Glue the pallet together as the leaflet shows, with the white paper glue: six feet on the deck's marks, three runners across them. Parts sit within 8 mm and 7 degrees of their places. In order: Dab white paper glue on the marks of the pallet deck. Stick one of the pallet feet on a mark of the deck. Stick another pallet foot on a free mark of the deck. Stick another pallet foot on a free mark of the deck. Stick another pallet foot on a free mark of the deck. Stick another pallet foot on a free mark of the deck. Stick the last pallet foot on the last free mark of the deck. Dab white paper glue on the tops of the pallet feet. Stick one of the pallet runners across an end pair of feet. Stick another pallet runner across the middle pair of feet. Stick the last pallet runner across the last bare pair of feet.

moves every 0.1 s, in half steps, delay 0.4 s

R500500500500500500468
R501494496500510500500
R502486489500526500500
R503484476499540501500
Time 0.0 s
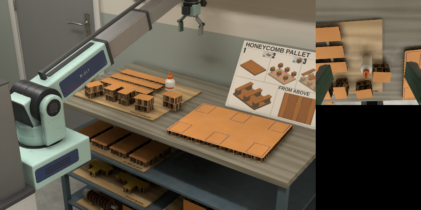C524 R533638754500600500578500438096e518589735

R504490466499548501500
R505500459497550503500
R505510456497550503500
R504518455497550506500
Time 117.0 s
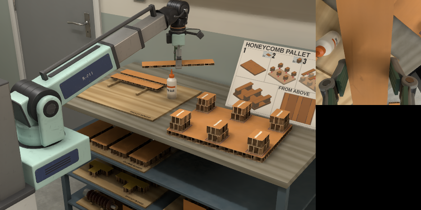C524 R522656700500600500511500401054e506606681

R608510403499468499500
R608514403499468499500
R608516403499468499500
R606518402499468499500
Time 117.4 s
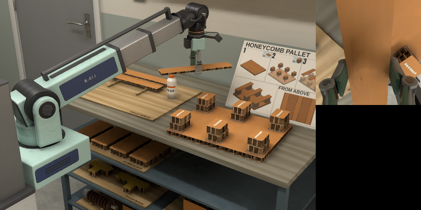C524 R537657686500600501527501404054e517606671

R606520402499468499500
R606522402499468499500
R605526404500468500500
R605530404500468500500
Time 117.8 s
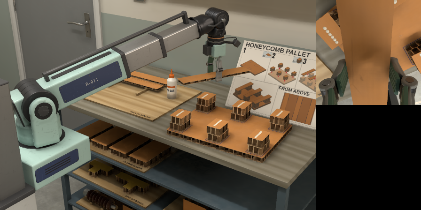C524 R556659668500600500546501411054e537609655

R604534405500468500500
R602542407499468499500
R601550408499468499500
R594560415499470499500
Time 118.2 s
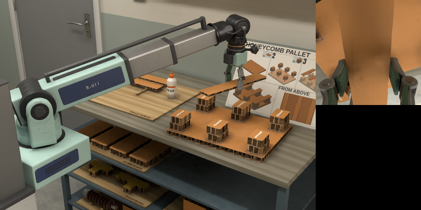C524 R573663652500600500561501421054e553612641

R582570426500472500500
R561576445500476500500
R537576466500484500500
R516560485500490497500
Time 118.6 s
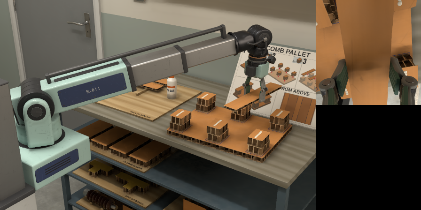C524 R590670637499600500574500433054e568618629

R504536496
hold
hold
hold
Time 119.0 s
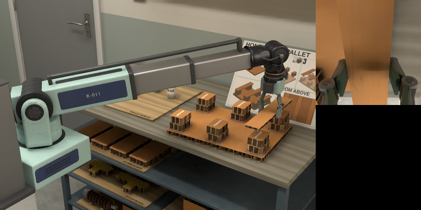C524 R599682628499600500582501443054e576628622

hold
R500510500
R500520500
R500524500
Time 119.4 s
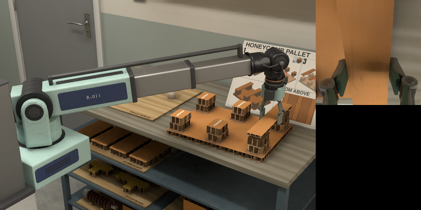C524 R599685628500600500583500444054e575630622

R500522500
R500514500
hold
hold
R500504500500500500508
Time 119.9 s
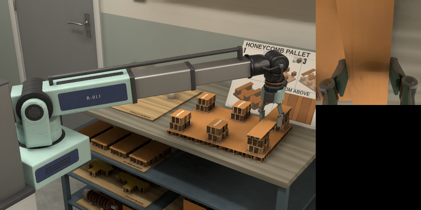C524 R599688628500600500583500444054e575633622

hold
hold
hold
R500496500
R500474500
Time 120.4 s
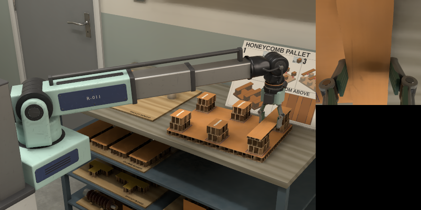C524 R599689628500600500583500444055e575634622

R497448503500496500500
R486418515500490500500
R473398529500482500500
R453396552500476500500
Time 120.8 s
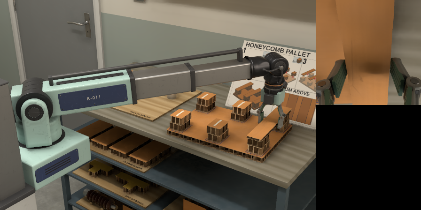C524 R599689628500600500583500444062e575633622

R435404571500472500500
R420422587500470500500
R412436596499470501500
R408450600499472501500
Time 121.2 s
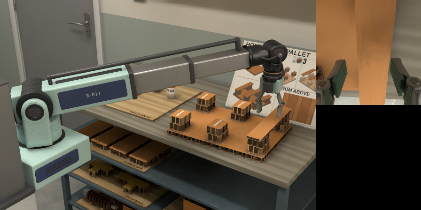C524 R596674632500600500587500451062e572621626

R405458603500472503500
R405466606501472501500
R403472606501470501500
R401478607500470500500
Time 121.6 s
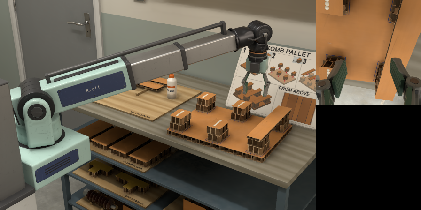C524 R583662646500600500594500466062e559611639

R401482607500472500500
R401486607500472500500
R401490607501472501500
R401494607501470501500
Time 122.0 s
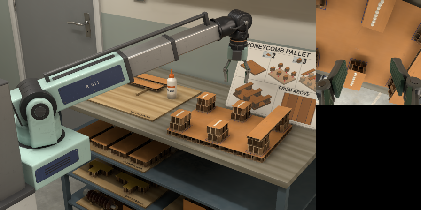C524 R569658661500600500598500479062e549607650

R401496607501470501500
R401500607500472500500
R403502609500472500500
R403506609501472501500
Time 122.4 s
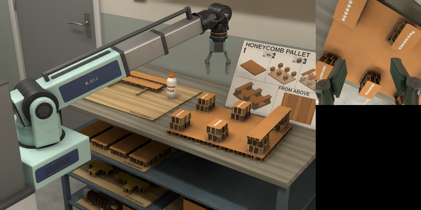C524 R551655681500600500600500497062e531605668

R403508609501470501500
R401512607501470501500
R400514609500472500500
R400516609500472500500
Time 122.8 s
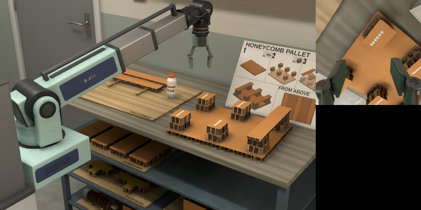C524 R536656699500600499599500513062e517605684

R401518607501472501500
R403522606501470501500
R403524606501470501500
R403528606500470500500
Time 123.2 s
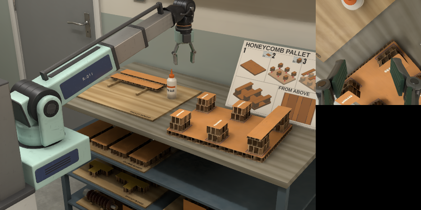C524 R520658717500600499596500529062e503607699

R403532606500472500500
R404538605501472501500
R404542605501472501500
R405546603501470501500
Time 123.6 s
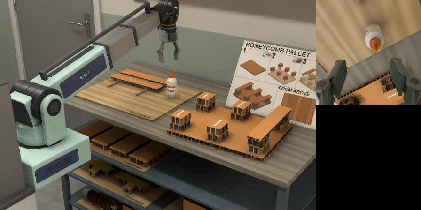C524 R504661734500600500589500545062e490610714

R407552602500470500500
R411562597500472500500
R415570593500472500500
R423584584501472501500
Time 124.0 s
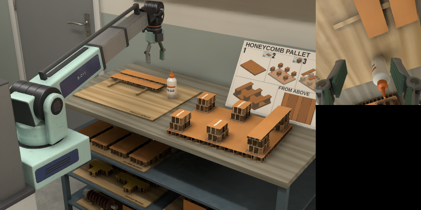C524 R489668751500600500581500558062e477615730

R432594574501472501500
R451596553501476501500
R469588534501480501500
R484560518500486500500
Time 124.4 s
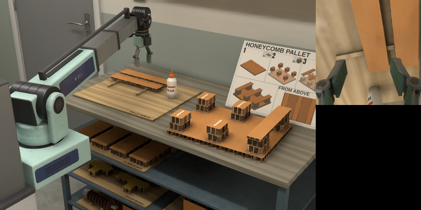C524 R475679767500600499571500571062e465625744

R493534507
hold
hold
hold
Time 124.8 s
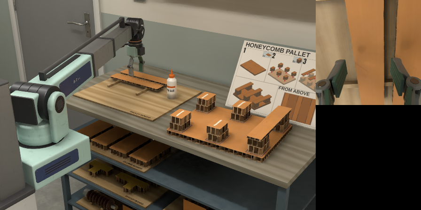C524 R469692773500600500562500578062e460635750

hold
R500516500
R500530500
R500540500
R499540499
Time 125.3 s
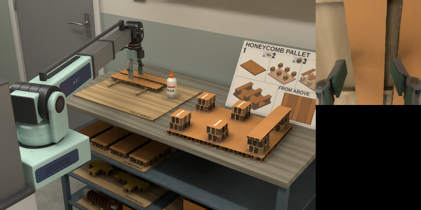C524 R468695774500600500560500580062e460639751

R499534499
R500528500
R500518500
hold
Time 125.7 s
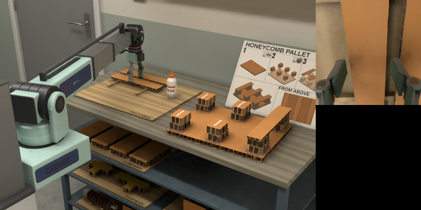C524 R468700774500600500560500580062e460643751

hold
hold
R500500500500500500489
hold
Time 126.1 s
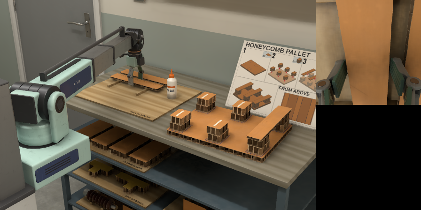C524 R468703774500600500560500580062e460646751

hold
hold
R500496500
R500474500
R499446499
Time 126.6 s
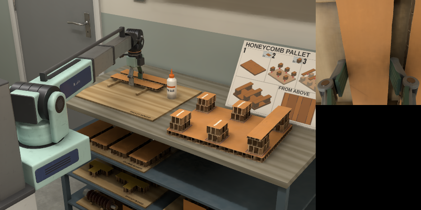C524 R468703774500600500560500580054e460646751

R495412490501506501500
R493390475500514500500
R496382448500524500500
R507386422500530500500
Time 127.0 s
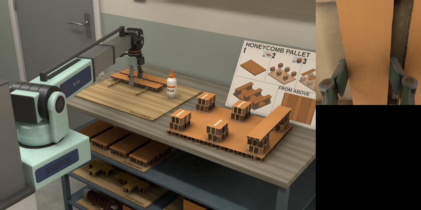C524 R468700774500600500560500580054e460643751

R523400401500534500500
R538414388500536500500
R552430382500536500500
R561442377500536500500
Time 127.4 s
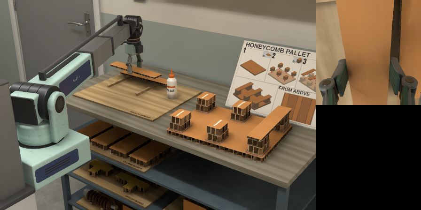C524 R467682767500600500568500573054e459628744

R568454375500536500500
R573460377500536500500
R578468376497536500500
R583474378499536499500
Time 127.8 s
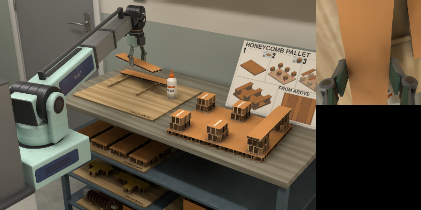C524 R475670749500600501582500558054e464617726

R585480378499536499500
R585486378500536500500
R588490377500536500500
R591494380500536500500
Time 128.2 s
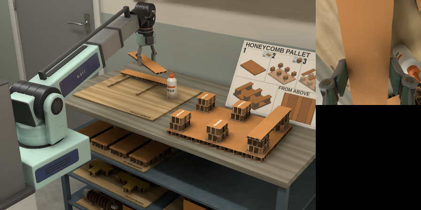C524 R487664729500600500592500540054e474612708

R593498381499536499500
R594502383497536500500
R596506384497536500500
R597508386500536500500
